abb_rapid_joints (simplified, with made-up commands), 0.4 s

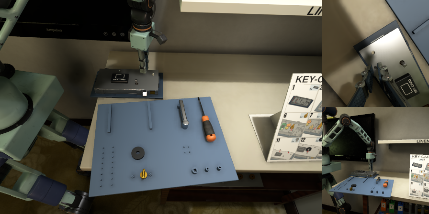R joints -15 41 44 105 -37 49 84, 353 359 68, -1 1 -100, -12 -99 0, 14. Torso joints 308. Base. Camera 506 -229 613, -7 59 -81, 99 17 3
MoveAbsJ [-14.6,41.4,43.9,105.2,-36.6,48.8,83.5], v10, fine, tool0;
g_MoveTo 14.0;
Set_torso [308.3];
Set_base [0.0,0.0,0.0];

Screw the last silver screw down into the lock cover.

MoveAbsJ [-13.9,42.5,45.0,105.0,-38.2,49.2,77.6], v20, fine, tool0;
